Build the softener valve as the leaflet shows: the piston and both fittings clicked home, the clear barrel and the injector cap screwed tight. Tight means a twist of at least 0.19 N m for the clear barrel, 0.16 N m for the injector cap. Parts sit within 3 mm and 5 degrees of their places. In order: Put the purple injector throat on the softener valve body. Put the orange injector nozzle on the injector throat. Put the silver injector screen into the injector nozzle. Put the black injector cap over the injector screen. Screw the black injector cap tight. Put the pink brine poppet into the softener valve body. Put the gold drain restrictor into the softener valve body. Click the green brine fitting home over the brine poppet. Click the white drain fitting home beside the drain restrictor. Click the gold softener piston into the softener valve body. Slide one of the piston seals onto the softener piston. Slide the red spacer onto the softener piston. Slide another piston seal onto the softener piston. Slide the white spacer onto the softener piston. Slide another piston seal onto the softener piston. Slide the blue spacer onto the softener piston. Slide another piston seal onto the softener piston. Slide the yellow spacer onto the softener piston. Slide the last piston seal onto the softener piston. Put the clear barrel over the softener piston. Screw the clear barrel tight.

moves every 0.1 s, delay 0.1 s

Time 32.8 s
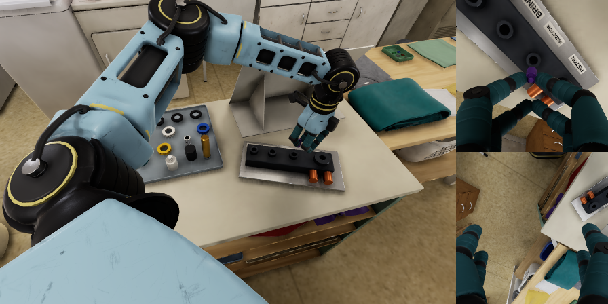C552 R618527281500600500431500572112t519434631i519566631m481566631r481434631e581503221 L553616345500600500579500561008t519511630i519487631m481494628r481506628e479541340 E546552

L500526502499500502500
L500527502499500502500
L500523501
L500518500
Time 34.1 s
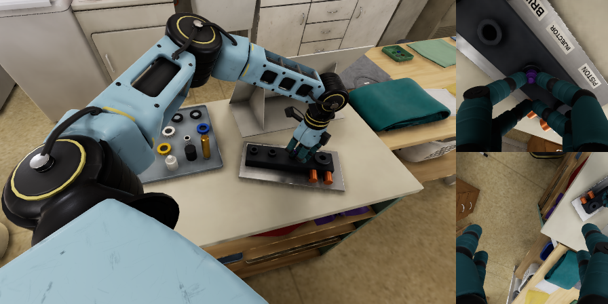C552 R618527281500600500431500572112t519434631i519566631m481566631r481434631e581503221 L553629346497600499579503561008t519511630i519487631m481494628r481506628e482547340 E546552

Lt500503500i500497500m500497500r500503500
Lt500505500i500495500m500495500r500505500
Lt500507500i500494500m500491501r500508501
Lt500505500i500497500m500491502r500508502
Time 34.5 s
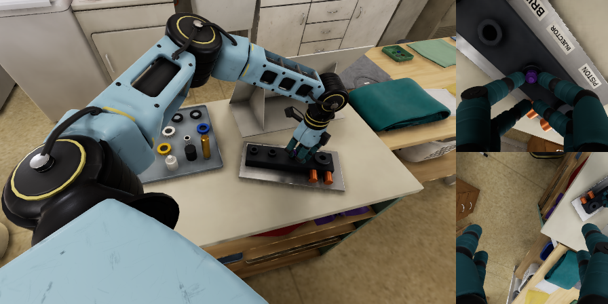C552 R618527281500600500431500572112t519434631i519566631m481566631r481434631e581503220 L553630346497600499579503561016t519515631i519483631m481491628r481510628e482547340 E546552

Lm500492502r500507502
L499497499r500505502
L498487499m500497501
L493475500t500501500i500499500m500497501r500503501
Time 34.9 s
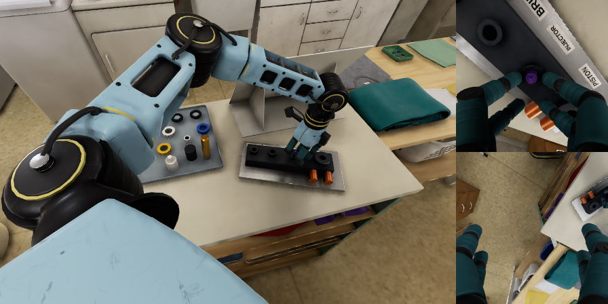C552 R618527281500600500431500572112t519434631i519566631m481566631r481434631e581503220 L553629346497600499579503561022t519519631i519481631m481482630r481518630e482547340 E546552

L474468502500502500500
L453467505500503500500e453481508
L435472507500504500500e437484507
L425477508500504500500r500501500e427489502
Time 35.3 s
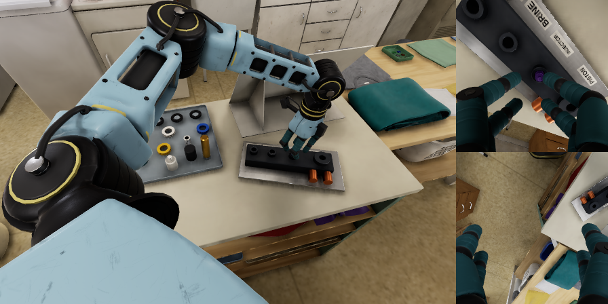C552 R618527281500600500431500572112t519434631i519566631m481566631r481434631e581502220 L543620348498600499580502560024t519520631i519480631m481480631r481520631e468541342 E546552

L421481508500505501500
L420483508500505501500
L420484508499505501500
L420484508499505501500
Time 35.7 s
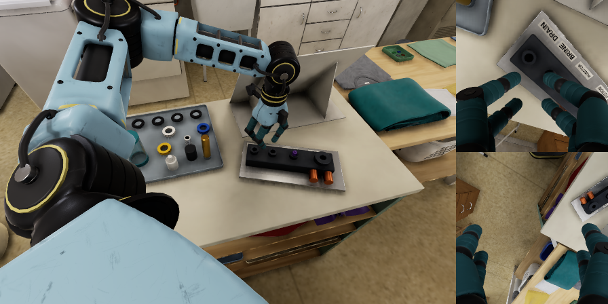C552 R618526281500600500431500572112t519434631i519566631m481566631r481434631e581503221 L518613351499600500583501555024t519520631i519480631m481480631r481520631e441541339 E546552

L420484508499505501500
L420484508500505501500
L421484508500505501500
L421484508500505501500
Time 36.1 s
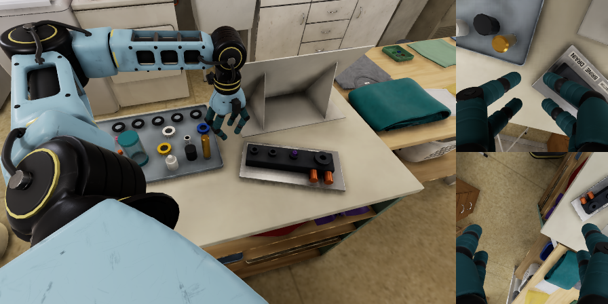C552 R618526281500600500431500572112t519434631i519566631m481566631r481434631e582503221 L492607354500600500586500551024t519520631i519480631m481480631r481520631e418551327 E546552

L420484508500505502500
L420484508500505502500
L420484508500505501500
L419484508500505501500e476503458
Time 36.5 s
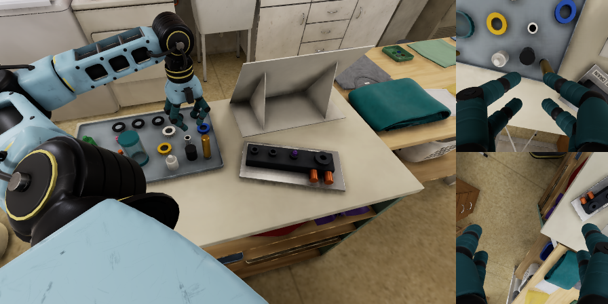C552 R618526281500600500431500572112t519434631i519566631m481566631r481434631e582503221 L466602358500600500589500546024t519520631i519480631m481480631r481520631e405561311 E546552

L419484509500505501500e476486458
L419484509500505502500e479472462
L419487509500505502500e483468466
L419493509501505501500
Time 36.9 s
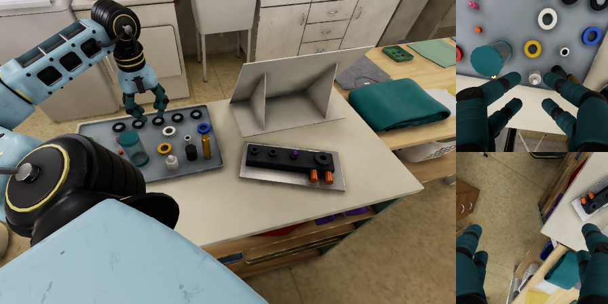C552 R618527281500600500431500572112t519434631i519566631m481566631r481434631e582503221 L440598361500600500591500541024t519520631i519480631m481480631r481520631e397556297 E546552

L422508509501505501500
L428525508501504501500
L441545506500503501500e497503487
L456560504501502501500e499509493
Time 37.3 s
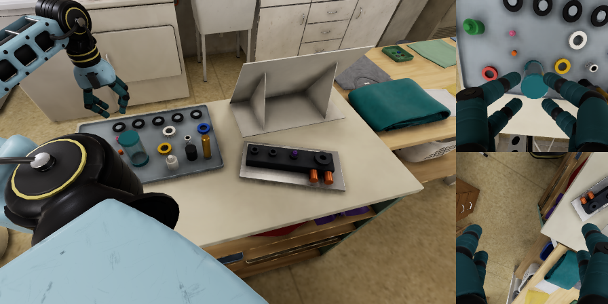C552 R618526281500600500431500572112t519434631i519566631m481566631r481434631e582503221 L416601365501600500593499536024t519520631i519480631m481480631r481520631e395553291 E546552

L473569502501502501500e501512500
L486570500e502512504
L494559498
L497545498
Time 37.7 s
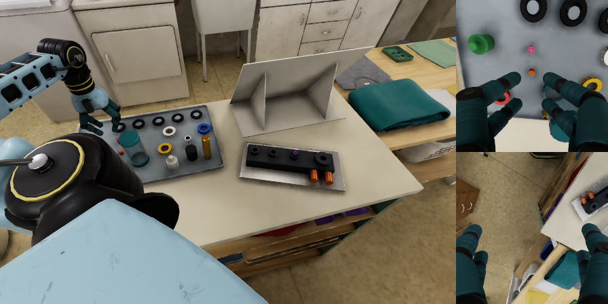C552 R619527281500600500431500572112t519434631i519566631m481566631r481434631e582503221 L407624366500600499594500534024t519520631i519480631m481480631r481520631e396557291 E546552

L499526498
hold
hold
hold
